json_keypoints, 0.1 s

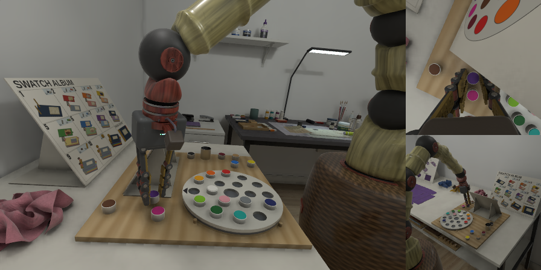R 560 390 54, 14 -9 -99, -59 -81 -1, 26. Base. Camera 334 701 299, 35 -89 -28, -92 -38 8
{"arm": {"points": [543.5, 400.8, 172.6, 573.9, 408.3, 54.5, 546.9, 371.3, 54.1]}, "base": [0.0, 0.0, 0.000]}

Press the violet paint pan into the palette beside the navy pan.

{"arm": {"points": [527.6, 389.9, 195.8, 554.8, 395.4, 77.6, 534.9, 364.1, 77.4]}}
